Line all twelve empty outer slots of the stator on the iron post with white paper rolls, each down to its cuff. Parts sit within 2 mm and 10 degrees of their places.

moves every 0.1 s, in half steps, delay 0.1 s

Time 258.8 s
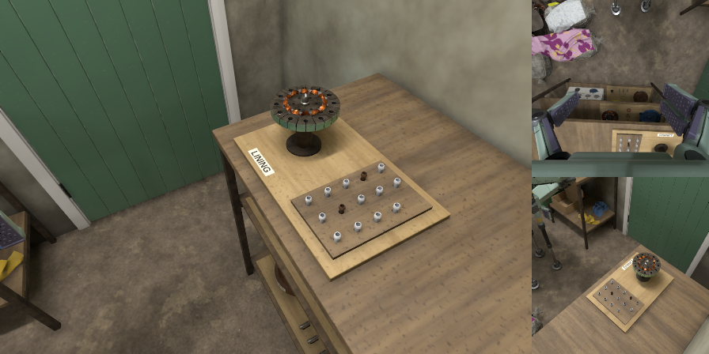C547 R440563275500600500450500587120e378545324

hold
B503501500
B510503500
B520505500
B530508500
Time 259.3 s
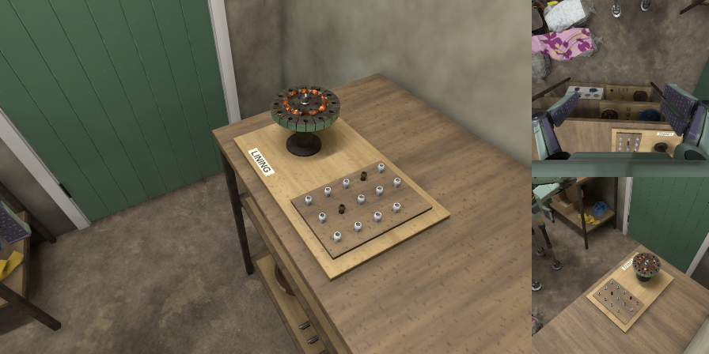C547 R443563278500600500450500587120e381545326

B540511500
B547513500
B554515500
B560517499
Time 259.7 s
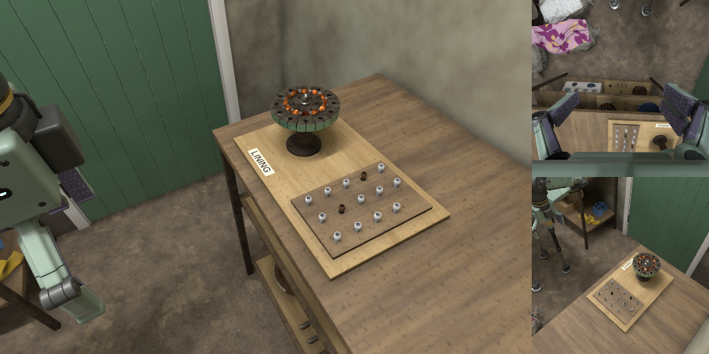C547 R457563292500600500450500587120e395545341

B563517499
B565518500
B566518500
B566518500
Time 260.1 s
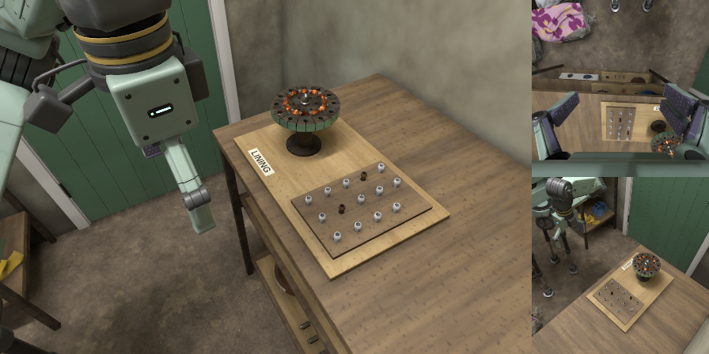C547 R478563313500600500450500587120e415545361

B564517500
B560517500
B553515500
B546513500
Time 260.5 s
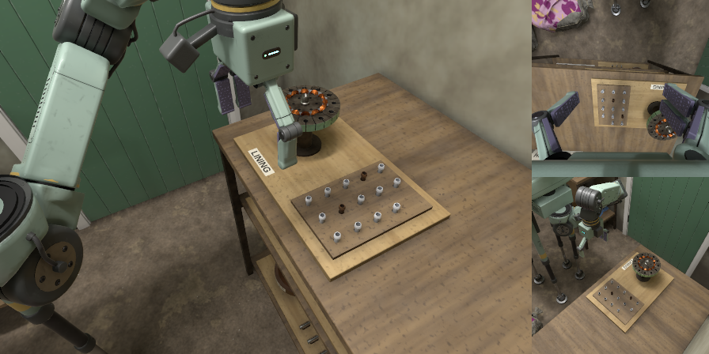C547 R497563332500600500451500587120e435545380

B538510499
B530508499
B521506500
B510503500
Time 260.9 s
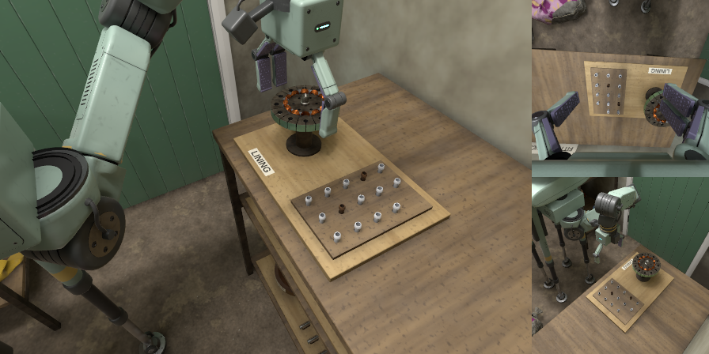C547 R507563341500600500451500587120e445545390

hold
hold
hold
hold
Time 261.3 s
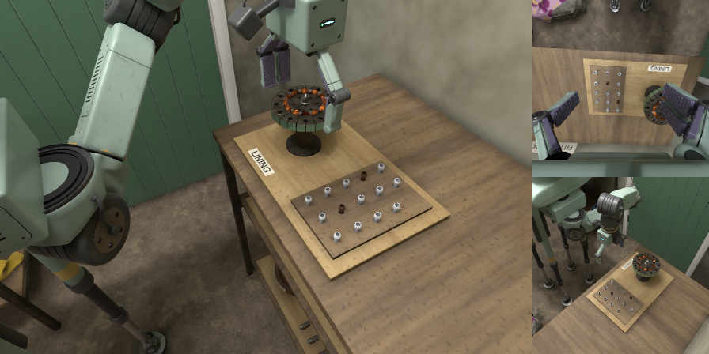C547 R507563342500600500451500587120e445545390

hold
R501500501500500500460
R511502506500502500460
R521508510500502500460
R535518516500502500460
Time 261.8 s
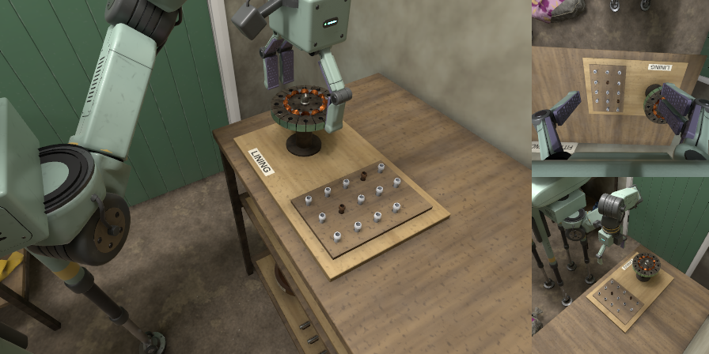C547 R510564343500600500451500587110e447546390

R544528522500502500460
R549540524500502500460
R549550524500502500460
R547558522500504500460e518526510
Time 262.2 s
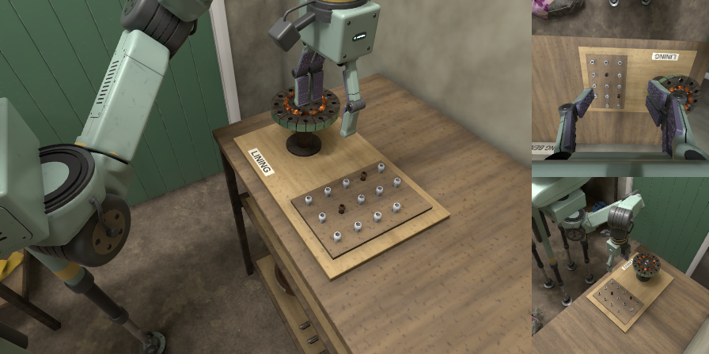C547 R520572348499600500453500588074e452551392

R545564520501504499460
R538566519501502499460
R532570516500502497462
R527570513499502499500
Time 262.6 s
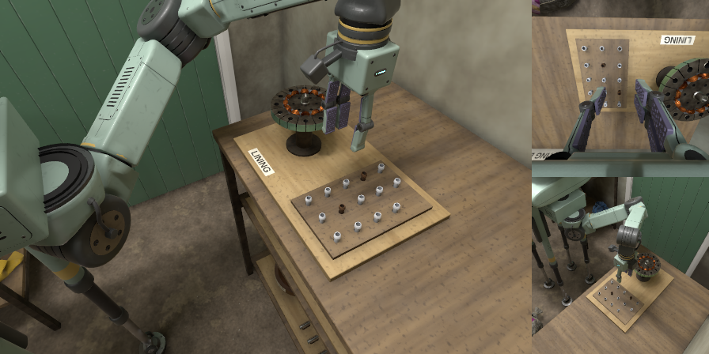C547 R528586352500600500455500589038e456558394

R523574511500502500500
R516572507
R510564504501502499500
R504552504499504499500
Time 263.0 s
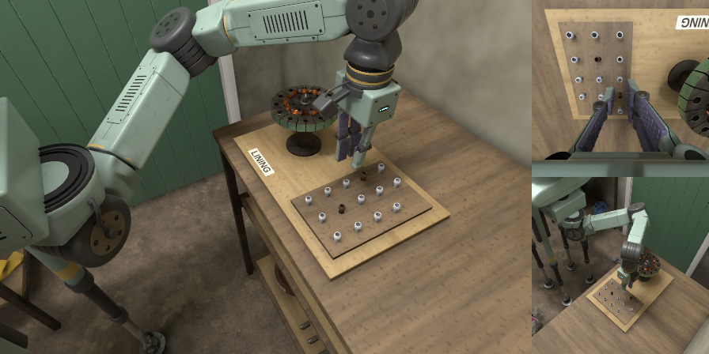C547 R532601353499600500456499590018e457565397

R503538503
R500526500500502500500
R501518499
R500512500
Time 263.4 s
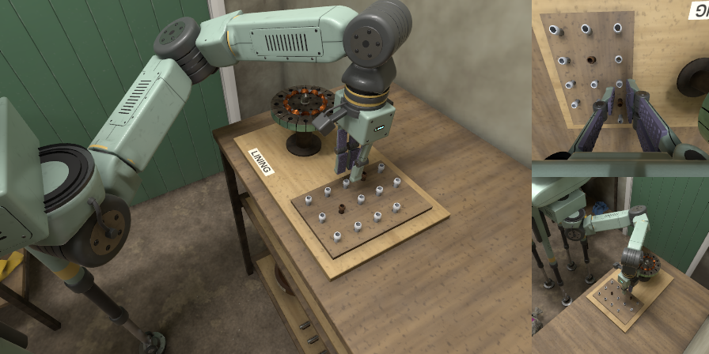C547 R532608354500600500458500591018e457569399

hold
R500502500
hold
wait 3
R499510499
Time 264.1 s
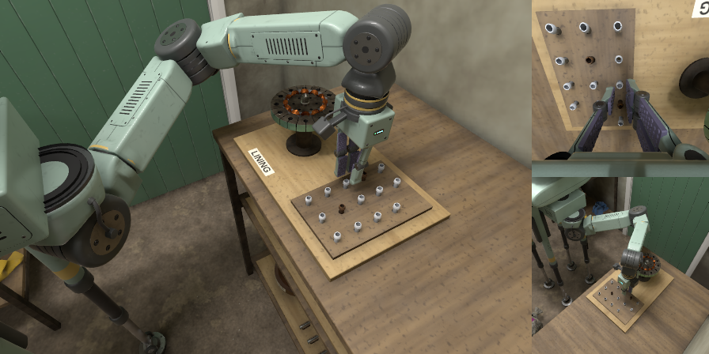C547 R532609354500600500458500591018e457569399

R499520496500500500490
R500516497
R500506500
hold
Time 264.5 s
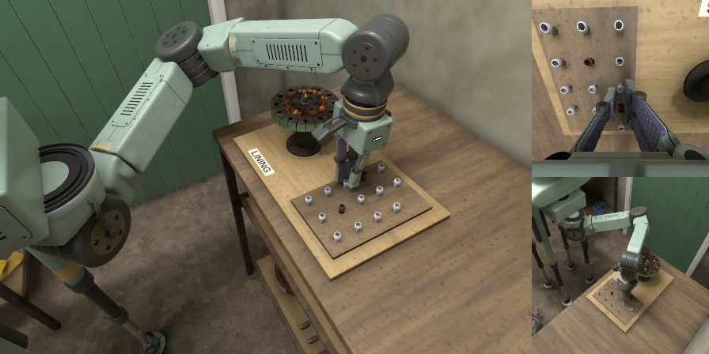C547 R532611353500600500458500591011e457571399

hold
R500500500500500500497
R500500500500500500497
R500500500500500500497
R500500500500500500497
R500498500
R500488500
R500476500
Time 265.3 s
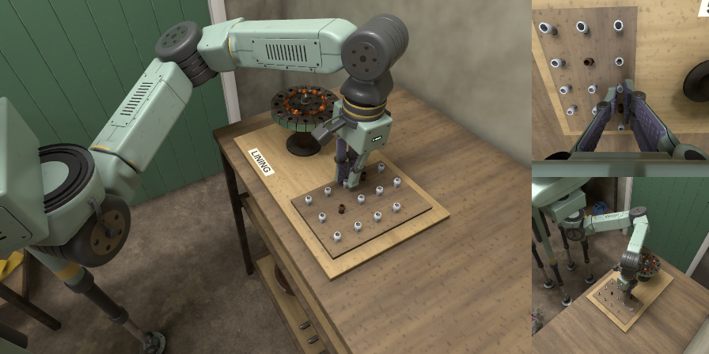C547 R532611353500600500458500591010e457570399

R500456506
R498438513
R494424528
R490418547
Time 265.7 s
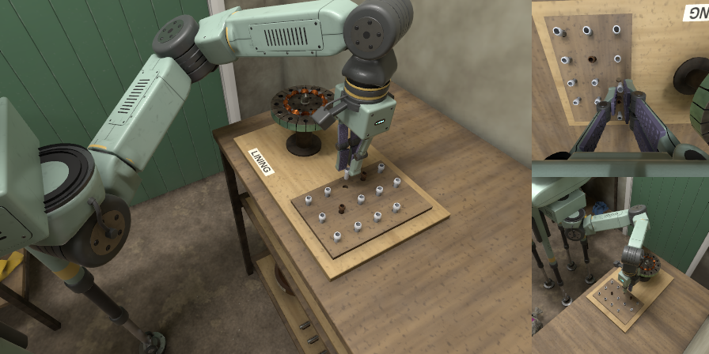C547 R532600355500600500458500591010e456565398

R485416565
R484426575
R482436585e470474498
R481446589e469478500
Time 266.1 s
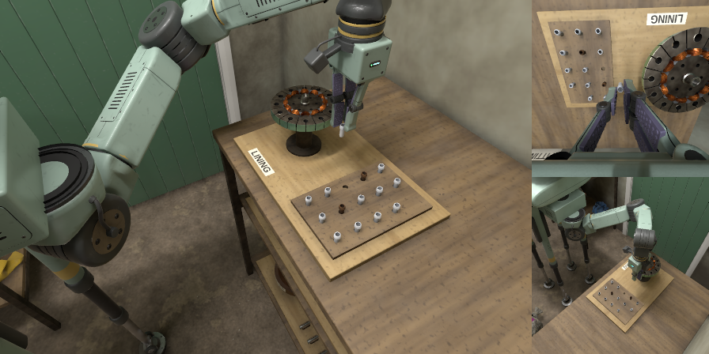C547 R529583369500600499458500591010e451559397

R481456595e469480500
R481468597e466478500
R481488592e469486503
R482506582e473500507
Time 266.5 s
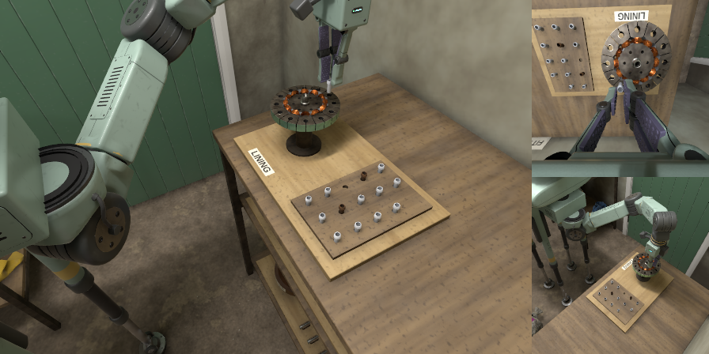C547 R524575390500600499458501591010e444555397

R490524558
R496534530
R497532511
R499522504
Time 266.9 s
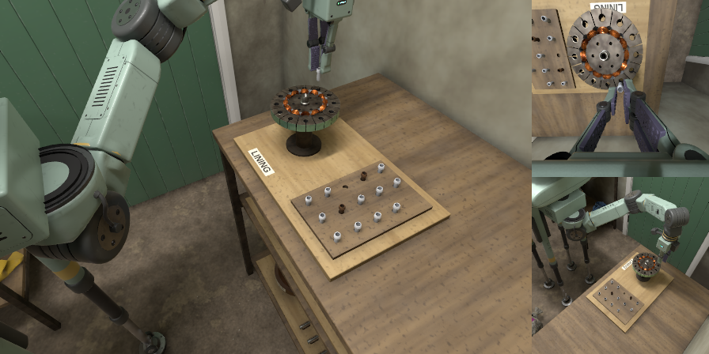C547 R522580400500600499458500591010e441559400

R500512500
R501506499
hold
hold
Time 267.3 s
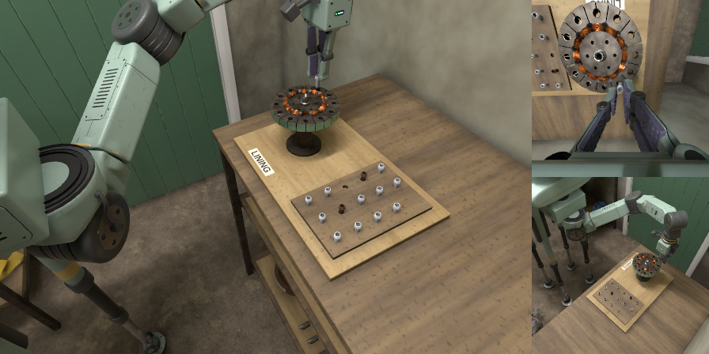C547 R522582400500600500458500591010e441559400

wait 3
R500504497
R500508497
R501512499
R500514500
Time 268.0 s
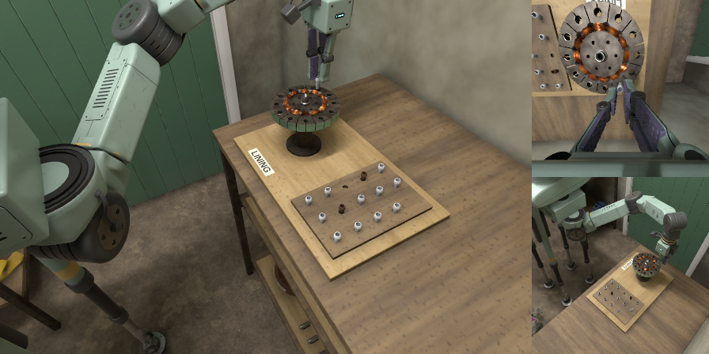C547 R522584400500600500458500591010e440560401

R500518500
R500522500
R500520500
R500514500499500499504
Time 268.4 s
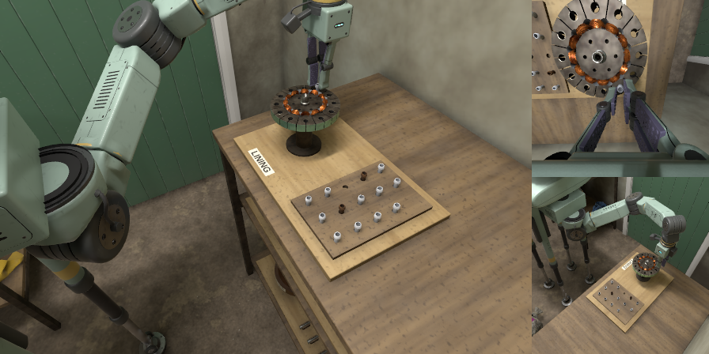C547 R522588400500600500458500591010e439562402

hold
hold
hold
hold
hold
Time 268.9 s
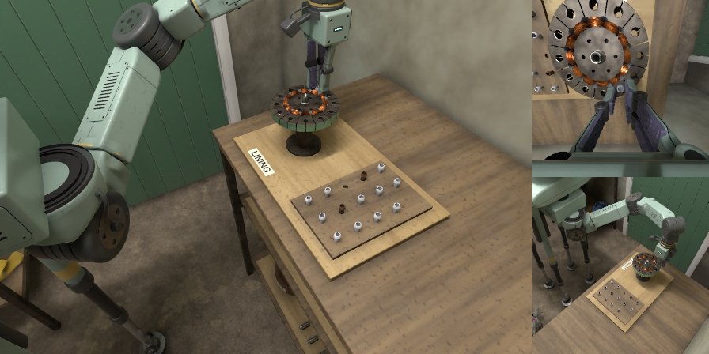C547 R522589400500600499458501591014e439563402

R500490500
R500478497501498501504
R500464483501492501500
R500460463500484500500
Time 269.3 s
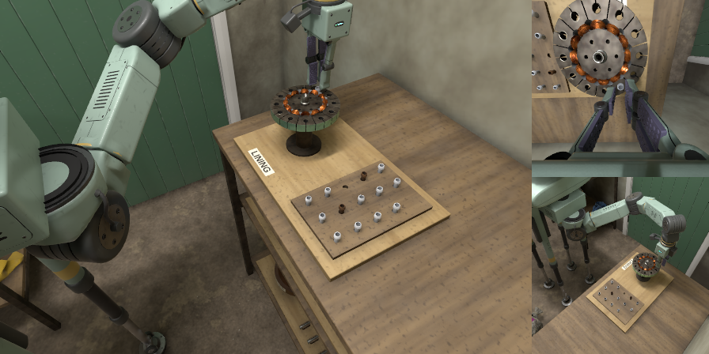C547 R522584398500600500456500590018e440560401

R500470432501480499500
R499488408500480500500
R499504400500482500500
R499516400500482500500
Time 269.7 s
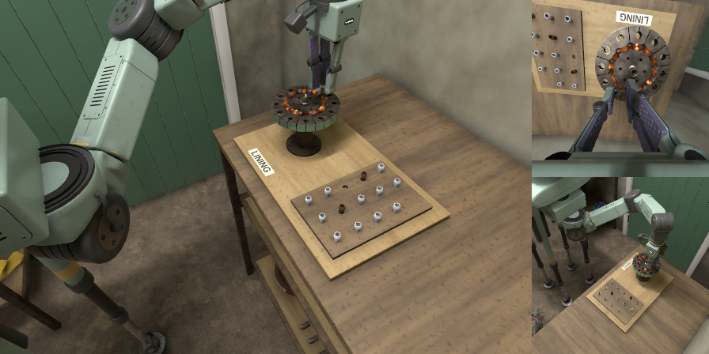C547 R522581381500600501443500582018e441556398

R499528402499482501500e507486490
R499538405497480500500
R499550411497480500500
R501560418497480500500e524516502
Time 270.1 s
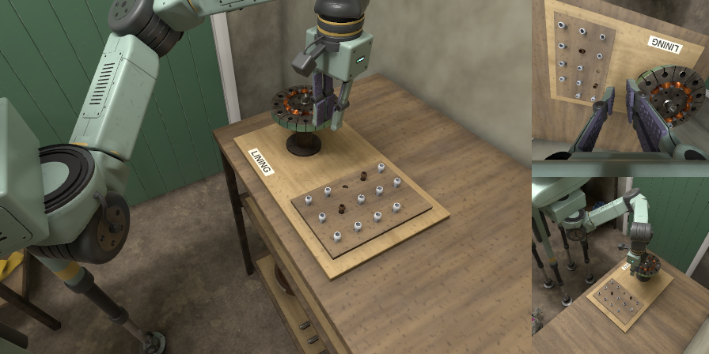C547 R522589361500600501432500573018e443553396

R500568435499482501500e530536510
R500572452500482500500e523536511
R502562473499482499500
R500546489499482499500
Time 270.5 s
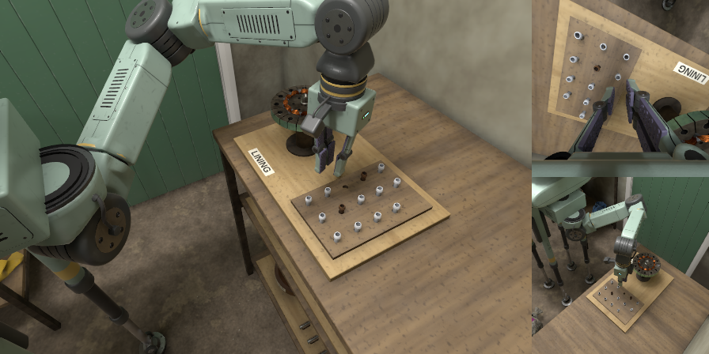C547 R522603350500600501422500563018e448559398

R499534496
R499522499500496500500
R500512500
hold
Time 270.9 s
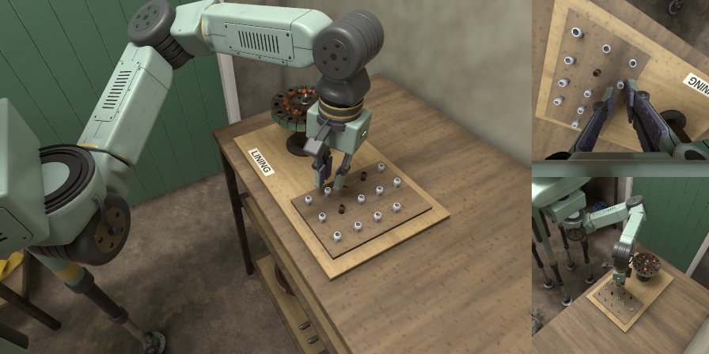C547 R522608349500600501419500559018e448561399

hold
R500500500
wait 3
R500510500
R500520500500500500490
R500516500
